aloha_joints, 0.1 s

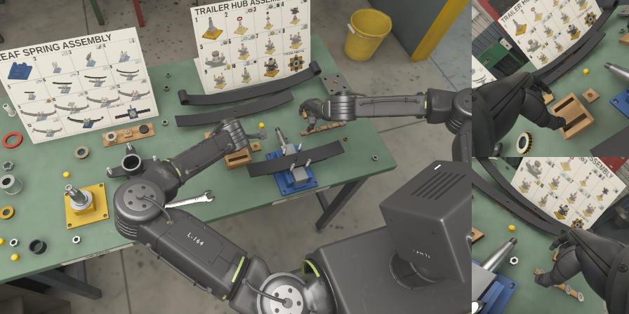R joints 92 39 -107 103 52 -58 85, 571 -105 91, -2 13 -99, 100 -3 -2, 37, tips 13 5 104, 13 73 105, 5 36 62, -8 34 56, -18 33 50. L joints 99 47 -112 110 56 -52 79, 553 138 116, -1 -15 -99, -100 5 1, 36, tips 13 -5 105, 13 -71 105, 6 -37 62, -8 -34 56, -18 -33 50. Torso joints 707. Base. Camera 41 324 988, 45 -17 -88, -30 -95 3
[1.732, 0.812, -1.952, 1.922, 0.969, -0.914, 1.383, 0.45, 0.013, -0.005, 0.105, 0.013, -0.071, 0.105, 0.006, -0.037, 0.062, -0.008, -0.034, 0.056, -0.018, -0.033, 0.050, 1.607, 0.672, -1.866, 1.804, 0.905, -1.007, 1.475, 0.46, 0.013, 0.005, 0.104, 0.013, 0.073, 0.105, 0.005, 0.036, 0.062, -0.008, 0.034, 0.056, -0.018, 0.033, 0.050, 0.707, 0.000, 0.000, 0.000]

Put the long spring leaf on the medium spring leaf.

[1.736, 0.811, -1.964, 1.716, 1.100, -0.812, 1.172, 0.43, 0.012, -0.007, 0.105, 0.013, -0.068, 0.105, 0.006, -0.037, 0.062, -0.008, -0.034, 0.056, -0.017, -0.033, 0.050, 1.583, 0.543, -1.862, 1.491, 1.018, -0.877, 1.293, 0.47, 0.013, 0.005, 0.104, 0.013, 0.074, 0.105, 0.005, 0.036, 0.062, -0.008, 0.034, 0.055, -0.017, 0.033, 0.050, 0.704, 0.000, 0.000, 0.000]
